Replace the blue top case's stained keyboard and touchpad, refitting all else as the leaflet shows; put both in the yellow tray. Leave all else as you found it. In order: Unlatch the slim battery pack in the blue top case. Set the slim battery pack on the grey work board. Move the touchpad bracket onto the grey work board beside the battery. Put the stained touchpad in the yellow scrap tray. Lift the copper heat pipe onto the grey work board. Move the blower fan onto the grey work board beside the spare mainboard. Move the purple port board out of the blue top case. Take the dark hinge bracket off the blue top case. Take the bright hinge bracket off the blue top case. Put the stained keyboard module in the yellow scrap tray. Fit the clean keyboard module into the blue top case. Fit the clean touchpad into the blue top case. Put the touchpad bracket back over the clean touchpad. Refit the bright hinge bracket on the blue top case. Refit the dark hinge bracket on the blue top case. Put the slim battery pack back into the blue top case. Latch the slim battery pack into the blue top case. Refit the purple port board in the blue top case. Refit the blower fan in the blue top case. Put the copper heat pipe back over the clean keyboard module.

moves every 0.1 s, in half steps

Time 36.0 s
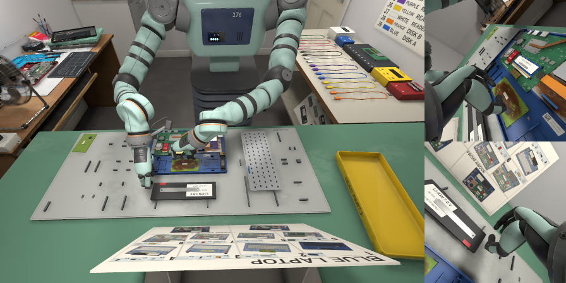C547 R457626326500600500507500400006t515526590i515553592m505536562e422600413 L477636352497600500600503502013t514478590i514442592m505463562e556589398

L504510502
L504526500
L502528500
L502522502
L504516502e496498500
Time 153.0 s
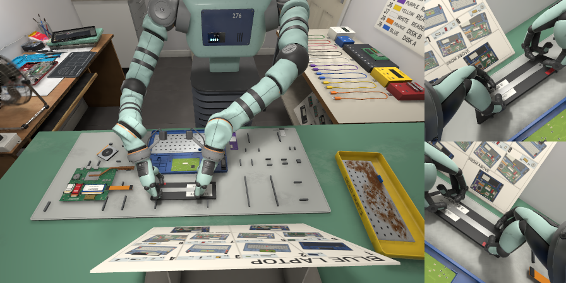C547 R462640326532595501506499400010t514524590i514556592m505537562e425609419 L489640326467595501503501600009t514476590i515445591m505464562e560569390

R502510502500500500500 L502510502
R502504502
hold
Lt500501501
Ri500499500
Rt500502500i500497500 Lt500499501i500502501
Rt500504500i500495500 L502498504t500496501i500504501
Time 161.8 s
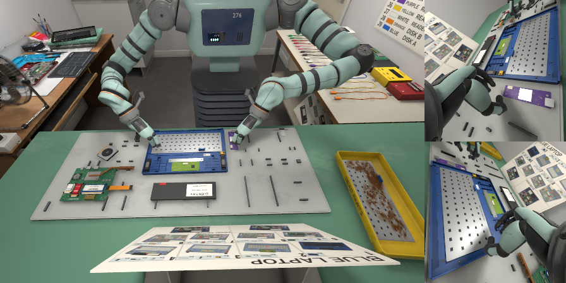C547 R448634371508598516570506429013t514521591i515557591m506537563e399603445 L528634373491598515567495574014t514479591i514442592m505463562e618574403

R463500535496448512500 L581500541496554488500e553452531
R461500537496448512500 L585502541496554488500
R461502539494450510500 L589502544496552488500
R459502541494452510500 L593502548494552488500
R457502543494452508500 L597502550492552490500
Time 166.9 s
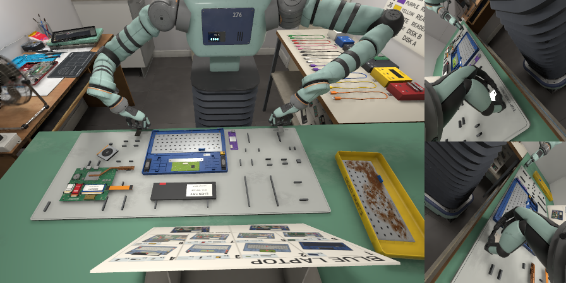C547 R429638392485599501599515493008t514524591i515553592m506537555e392596459 L568638395514599500599486505008t515476591i515447592m505463556e641558425

R552486501500496500500 L440488499
R554496501 L438494501500498500500
R552504501500498498500 L438496499
R540512503 L438496501
R522518504 L438494501500498502500
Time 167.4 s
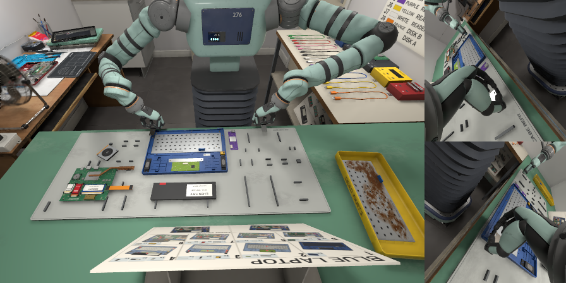C547 R444638392485599501599515496008t514524591i515553592m506537555e394599454 L550637395515599501599485506008t515476590i515447592m505463557e632564413

R506516502500498500500 L440494499
R500508502 L440496501500498500500
L438496501
L438496499498498502500
L440496499
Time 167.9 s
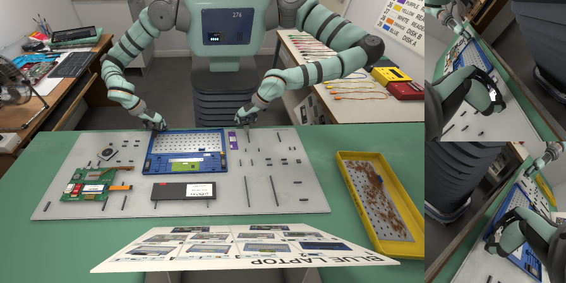C547 R444640392485599501599515497008t514524591i515553592m506537555e395600454 L532636394514599501599486508008t515476590i515447592m505463557e619569403

R502496502 L440494501500498502500
L440494501500498500500
L440496499498498500500
L440500501
L442506501
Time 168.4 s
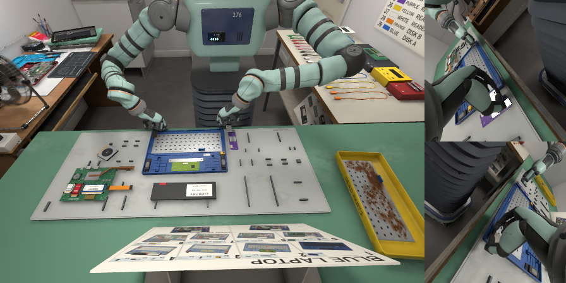C547 R444640392485599501599515497008t514524591i515553592m506537555e395600454 L515636394515599501598485510008t515476590i515447592m505463557e604573395

L456514501500498502500t500498499
L478522502t500497499i501504498
L494518502m500500499
L500508502t500498500i501503499
Lt500498499m500500501
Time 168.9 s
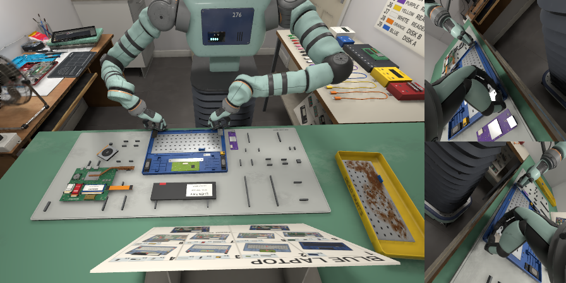C547 R444640392485599501599515497008t514524591i515553592m506537555e395600454 L509641394514599502598486510008t515476591i515448591m505463556e597577394

Li500503499m500500501
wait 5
L502496502
hold
hold
hold
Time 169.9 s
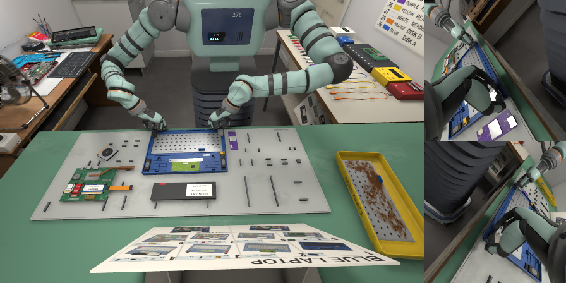C547 R444640392485599501599515497008t514524591i515553592m506537555e395600454 L509641394514599502598486510008t515476591i515448592m505463557e597577394

R500498502 L504498500
R498500502
R498500504500502500500 L504498502
R500500504
R502500504e506510502 L502500504
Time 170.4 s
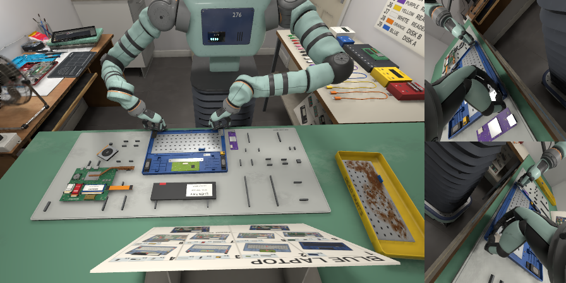C547 R444641393485599501599515496008t514524591i515553592m506537555e395600455 L509641394514599502598486510008t515476591i515448592m505463557e598577394

L502502504
R502500502 L502502504
R502500502 L502502502
R502502502 L502502502
R502502502 L500502502
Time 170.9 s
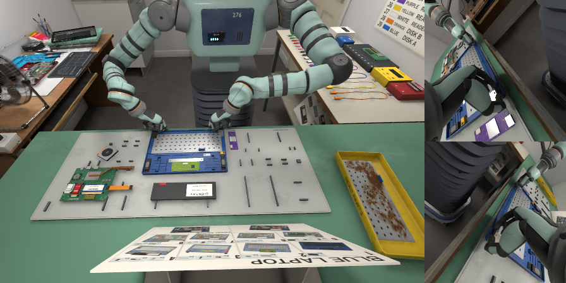C547 R444642393485599501599515496008t514524591i515553592m506537555e396602455 L509642394514599502599486510008t515476591i515448592m505463557e598578395

hold
L502498502
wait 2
Rt501503499 Lt500498499i500502499
Rt500501500i500499500 Lt500499500i500501500
Rt500499500i500501500 Lt500501500i500499500
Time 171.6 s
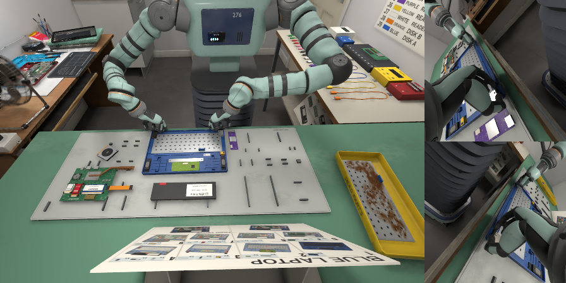C547 R444642393485599501599515496008t515524591i515553592m506537555e396602455 L509642394514599502598486510008t514476591i515448592m505463557e597579395

Rt500498500i500502500 Lt500502500
Rt500497500i500503500 Lt500503500i500498500
Ri500503500 Lt500503500i500497500
Ri499503500 Li500496500
Ri499503500m500500502 Lm500500502
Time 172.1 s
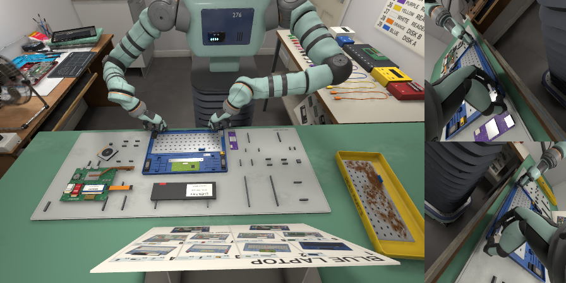C547 R444642393485599501599515496013t514521591i514556592m506537555e396602456 L509642394514599502598486510013t514479591i515444592m505463557e597579395

Rm500500505 Lt500499500m500500504
Rm500500505 Lt500499500m500500504
Rm500500505 Lm500500503
hold
Lm500500501
